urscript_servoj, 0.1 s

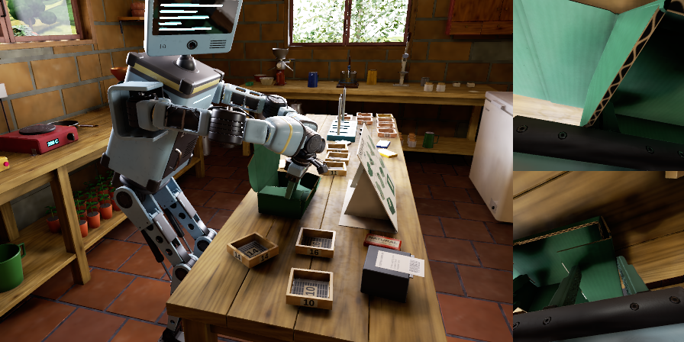R joints 115 22 -107 76 -71 79 58, 525 -120 857, -26 7 -96, -15 -99 -3, 56. L joints 100 15 -98 65 97 -91 -138, 494 106 780, -40 6 -92, -13 -99 -1, 2. Torso joints 422. Base. Camera 714 -1303 1406, -24 90 -37, 97 25 -2
servoj([2.0039, 0.3855, -1.8756, 1.3181, -1.2399, 1.3860, 1.0068]) # right
rq_move(126) # right
servoj([1.7377, 0.2562, -1.7059, 1.1266, 1.6987, -1.5854, -2.4026]) # left
rq_move(250) # left
set_torso([0.422])
set_base([0.000, 0.000, 0.0000])

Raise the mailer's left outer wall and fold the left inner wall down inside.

servoj([2.0189, 0.3355, -1.8884, 1.2125, -1.3224, 1.3518, 0.9819]) # right
servoj([1.7238, 0.2355, -1.7144, 1.0857, 1.7040, -1.5983, -2.4204]) # left
rq_move(255) # left
set_base([0.000, 0.000, 0.0007])
